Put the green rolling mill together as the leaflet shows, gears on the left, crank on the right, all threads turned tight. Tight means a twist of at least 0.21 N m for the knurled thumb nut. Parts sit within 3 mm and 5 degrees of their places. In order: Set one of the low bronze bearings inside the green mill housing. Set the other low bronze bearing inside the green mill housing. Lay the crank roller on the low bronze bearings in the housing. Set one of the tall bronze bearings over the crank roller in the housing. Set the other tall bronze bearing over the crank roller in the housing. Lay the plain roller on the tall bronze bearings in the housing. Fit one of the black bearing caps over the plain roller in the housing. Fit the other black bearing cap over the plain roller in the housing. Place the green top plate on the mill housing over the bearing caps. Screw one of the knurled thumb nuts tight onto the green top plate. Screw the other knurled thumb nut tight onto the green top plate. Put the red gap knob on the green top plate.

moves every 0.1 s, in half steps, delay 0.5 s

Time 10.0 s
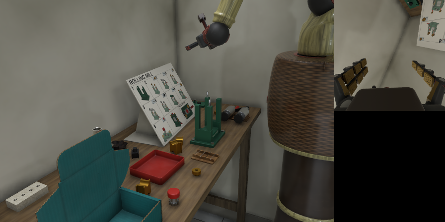C520 R539528562491514599411543486132e598428494

R503496500
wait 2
Re504506499
R504496502e510510500
Re516512501
Re513512500
Re510510500
Re506508501
Re503508500
R503496500e508510501
Re510512500
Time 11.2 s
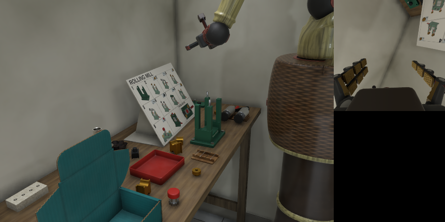C520 R539528562491515599411543486132e601430494

hold
hold
hold
hold
hold
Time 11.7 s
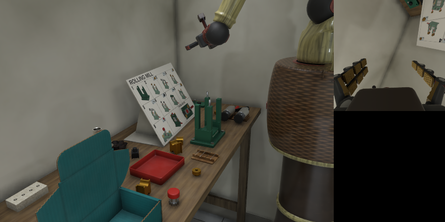C520 R539528562491515599411543486132e604432494

hold
hold
hold
hold
hold
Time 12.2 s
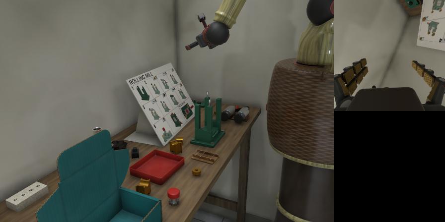C520 R539528562491514599411543486132e605432494

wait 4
R498484491481498504460
R492472476460494507460
R484468459447492512460
R480480443438490514500
R470492433435490516500
R463504428434490519460
R461514422434490522460
R460520417436492525460e541480502
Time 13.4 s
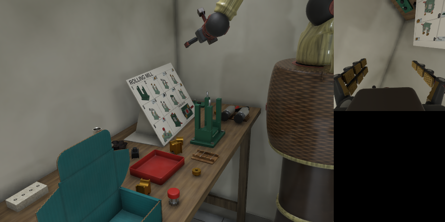C520 R537525558487532594410536476132e617423494

R461532412442494526460e521492502
R462546409448496527460
R461558412458500524460
R463570418470506520466
R466580425476510515500
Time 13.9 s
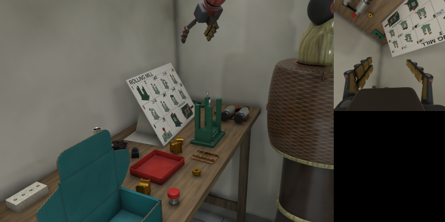C520 R528526539470573561410499456097e634413495

R472588433481510512500
R480594443484510509500
R484600449486512508500e439560488
R488604457488514501500
R488608464492516493500e397544480
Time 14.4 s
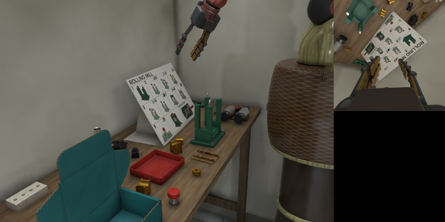C520 R517540516453582532413465464051e629419494

R491610472494516485500e386546478
R495612476492516476500
R501608484490514470500
R502596489488514467500
R505592494485512464500
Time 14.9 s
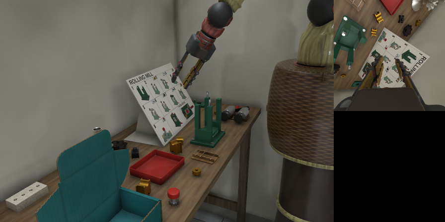C520 R511566502453584528412458479040e611433491

R506588495484512462500
R506578495486508468500
R506560498490504480500
R507532500494502492500
hold
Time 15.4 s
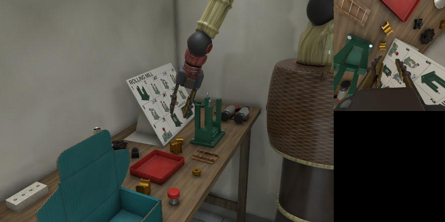C520 R509594497479594526402480495040e578442487

hold
hold
hold
hold
hold
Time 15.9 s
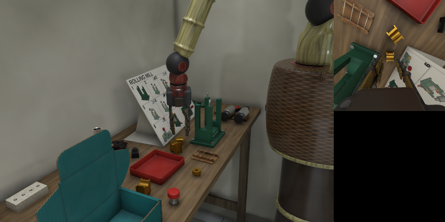C520 R509610497501598517400500501040e563451489

R504494502
hold
hold
R503496500
hold
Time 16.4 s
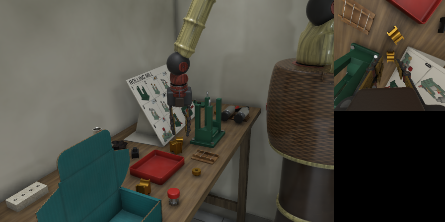C520 R509610497500598517400500501040e563451489

R502500499
R498512497500504500500
R495526494500506500500
R496530495
R499526498500502500500
R503520500
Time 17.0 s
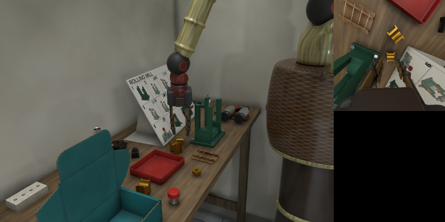C520 R509609497500598517400500501040e563451489

R503514500
R503506500
hold
hold
R503496500500500500474
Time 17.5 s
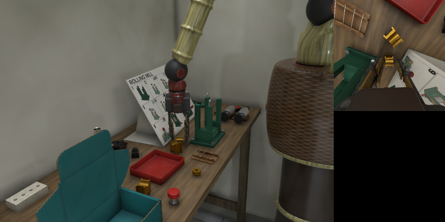C520 R508617496501598517400501504040e559458488

hold
hold
hold
hold
hold
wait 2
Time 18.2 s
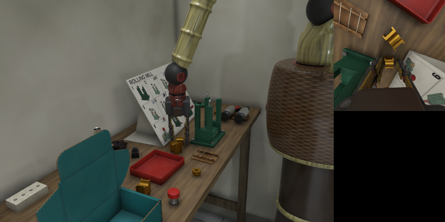C520 R508618496501598517400501504040e559459488

hold
hold
hold
hold
hold
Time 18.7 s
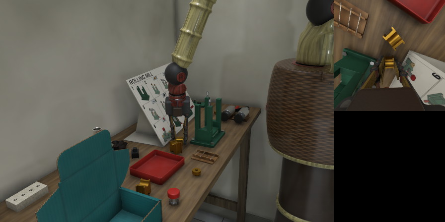C520 R508618496501598517400501504027e559459488

hold
R504496499
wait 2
R504490502
R504464502
R503432500500500503500
R500402500496498505500
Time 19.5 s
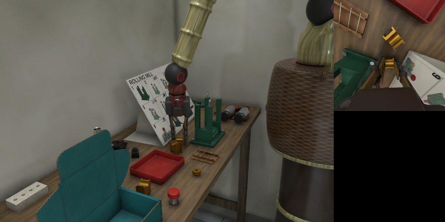C520 R508618495501598517400501504027e559459488

R503390500493494508500
R501386502487484520500
R504390502482472529500
R509398506484466529500
R514406509490466523500
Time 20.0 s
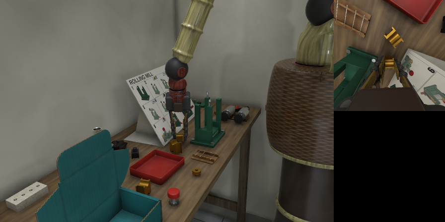C520 R509609495500599517400499504027e564449489

R517410510498464517500
R526404515504456512500
R543402520510452510500
R562408529515450506500
R576424538518450501500
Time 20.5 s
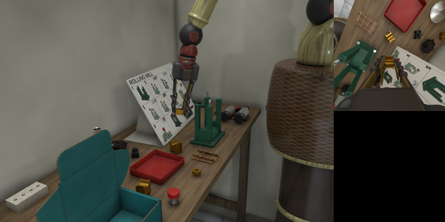C520 R510581496477597503404478484027e585425495

R586448545521452494500
R593478550523456488500
R593512550524460482500
R582540543522466479500
R561560532518474477500
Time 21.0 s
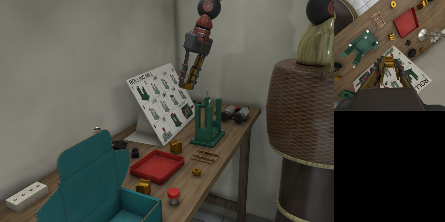C520 R521558501467594498421472445027e613411497

R537566520513482480500
R517556510
R510538503503498498500
R507514500
R507500500
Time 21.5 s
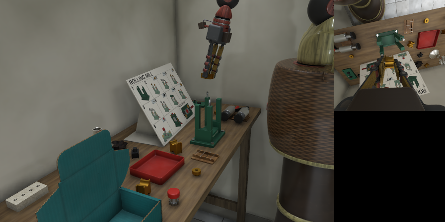C520 R543559513479598506444493417027e618409498

Re503506500
hold
R501498502
hold
hold
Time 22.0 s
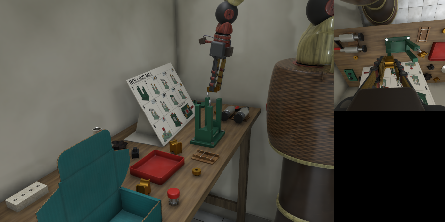C520 R546570515485598510449501414027e611413499

R503498500
hold
hold
hold
R504506502500498500500
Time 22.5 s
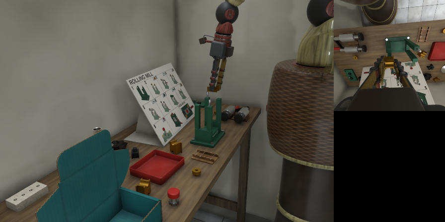C520 R546570515485598510449501414027e612414499

R504518502
R502522503500498500500
R501520502500496503500
R504518502
R506516501
R504514499
R504520499
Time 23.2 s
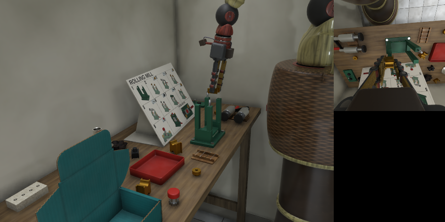C520 R546573515485598509450501414027e609416500

R503532500
R503546500
R504554502
R504556502
R506550501
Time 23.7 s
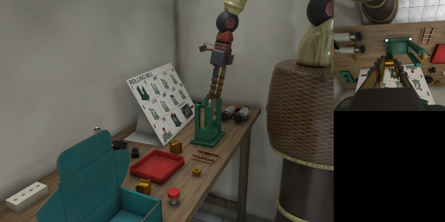C520 R546579515484598509451500413027e605419501

R506544501
R504536502
R504528502
R504520502
R504514502
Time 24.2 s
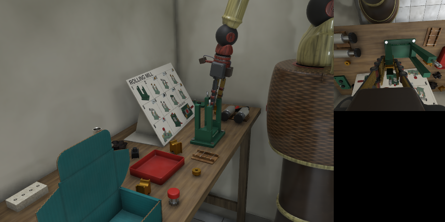C520 R546593515485598509451500413027e597430502

hold
R504498502
hold
hold
R504500502502500499513
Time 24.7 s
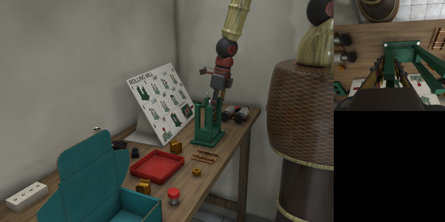C520 R546602515484598509451500413027e596438502

hold
hold
hold
hold
hold
hold
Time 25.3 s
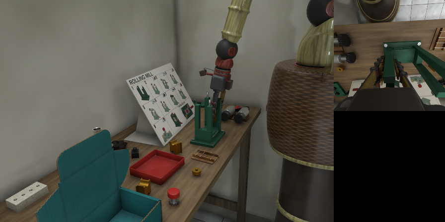C520 R546602515484598509451501413027e596438502

hold
R502478499
R502448499
R501418502
R503398500
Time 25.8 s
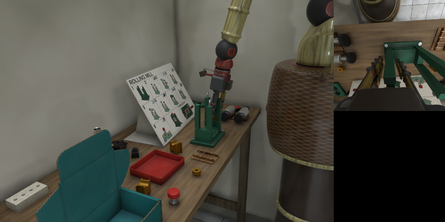C520 R546603515485598509451501413040e596438502

R503388500e545420494
R501388502
R496398501500502503506
R489416496502504503500
R463430488506504511500
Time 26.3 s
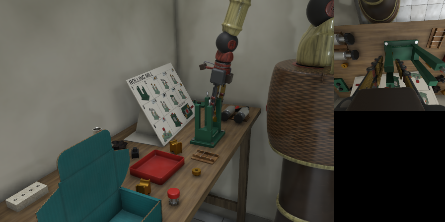C520 R546591515484598510451501413040e600425501

R435442476509508518500
R413454470511510524500
R402462466509512528500
R398472464507512530500
R397478462503514530500
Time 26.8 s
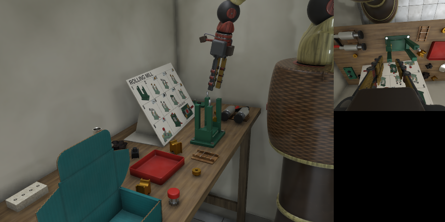C520 R544565514482598511450501413042e616412498

R397484462499514528500
R397490462496514528500
R397496462494514525500
R397498462490514523500
R397502462488512521500
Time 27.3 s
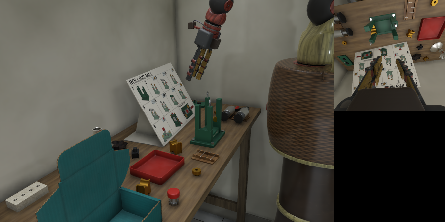C520 R519555506462590522442495419046e618421493

R397508462488514517500
R400512463488514514500
R398516464485514514500
R401524464484514512500
R402530463486514511500
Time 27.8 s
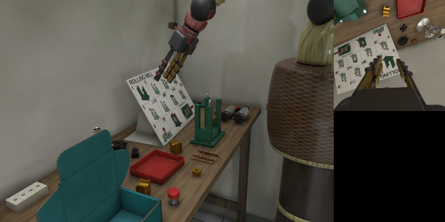C520 R490554495447581524434478428046e607434490

R406536465486514508500
R410542467485514504500
R418548471486512498500
R428554474487512492500
R436558478486512488500
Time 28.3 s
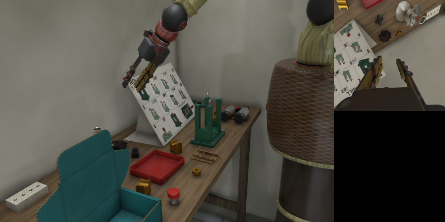C520 R462559485442578522428463441046e586447484

R446562481488512484500
R454566485488510481500
R463568488490510480500
R473568490490510480500
R481566492492508479500
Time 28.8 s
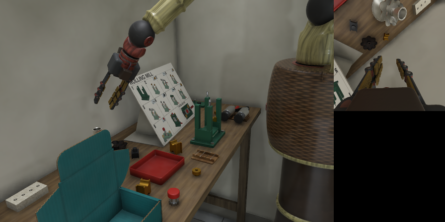C520 R439572476446582520420459455046e562461479

R488562494492508479500
R494558495494506479500
R499556498496506481500
R502550499496504485500
R506540501497502492500
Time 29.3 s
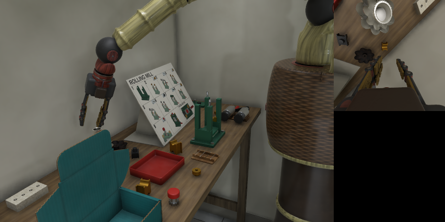C520 R427591472465592517410472468046e543481477

R506520501
R507502502500500500500
hold
R506496501
hold
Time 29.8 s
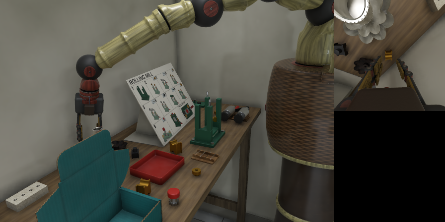C520 R425607471483598514404488473046e535502477

R503498500
R501506502498502501500
R498520501
R500528503
R501526502
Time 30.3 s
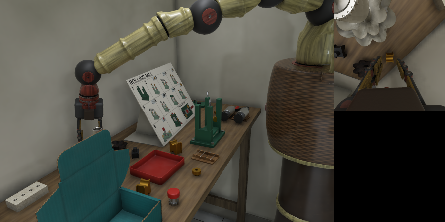C520 R425609471484598514404488474046e534503477

R504516502e492534499
R508512501
R508504501
hold
hold
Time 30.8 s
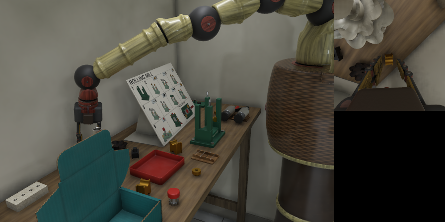C520 R424615471484598514404488475046e533511477

R506496501500502500468
hold
hold
hold
hold
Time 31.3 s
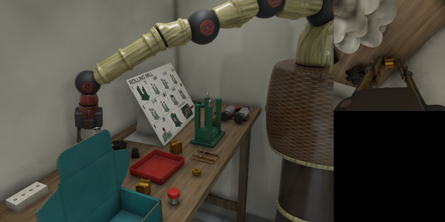C520 R424617471484598513404488475046e533511477

hold
hold
hold
hold
hold
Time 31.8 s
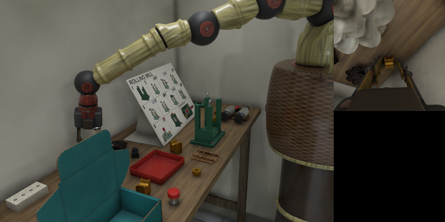C520 R424618471484598514404488475040e533512477

hold
hold
hold
hold
R510492503
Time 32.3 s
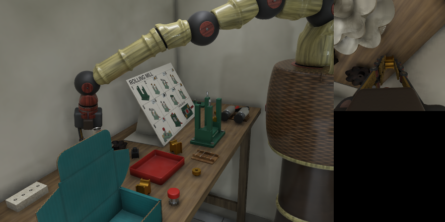C520 R424618471484598514404488475027e533512477

R511490502
R511490502
hold
hold
hold
R506464501501498504500
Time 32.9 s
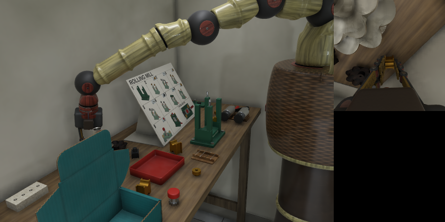C520 R424618471484598514404488475027e533511477

R507438502503496510500
R510422503503496518500
R519436506504494519500
R521442504506492521500
R528440507507492522500
R537434510509490526500
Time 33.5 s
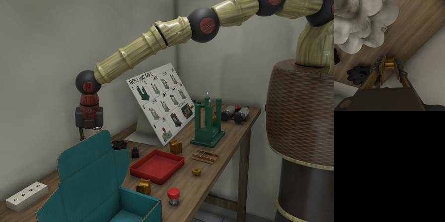C520 R424614471482597514404486474027e534501477

R548434511509488526500
R556438511508488521500
R560446513510488517500
R562448513512488516500
R571450514512488513500
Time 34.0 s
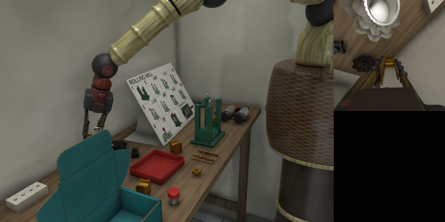C520 R429598472462591517411468467027e546475477

R578450517514486509500
R589450518514484502500
R597450520515482496500
R601452522517482492500
R604458522517482490500
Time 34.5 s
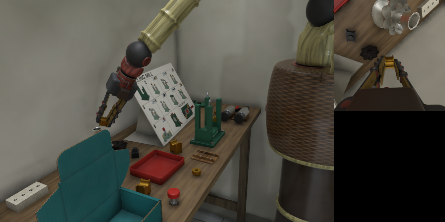C520 R444583475443580518423456454027e567461479

R607462522515482486500
R607466522514482485500
R608468524512482483500
R610472523512482479500
R611474522507482472500
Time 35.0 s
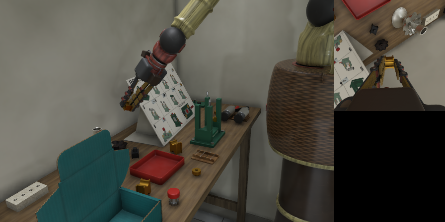C520 R469571480440577519432463437027e590447484

R611478522503484468500
R611484524501484464500
R610490523500484463500
R606496521495486464500
R596502518493488468500
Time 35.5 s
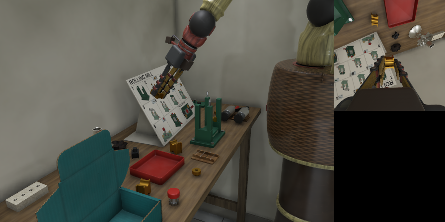C520 R497564485448583518441480422027e604428487

R576516515494492472500
R556528511493494478500
R531536504
R511534502499498496500
R503518500
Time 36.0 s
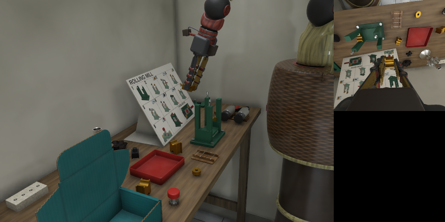C520 R525562491472595511449495414027e601407490

R504504499
hold
hold
hold
R501496502
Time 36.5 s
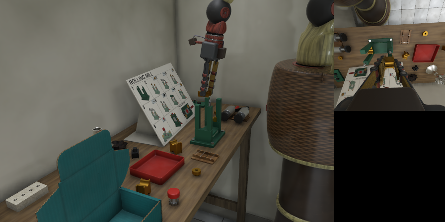C520 R534570493485599507452499412027e592409491

R498498501
R497500500
hold
R501496502
hold
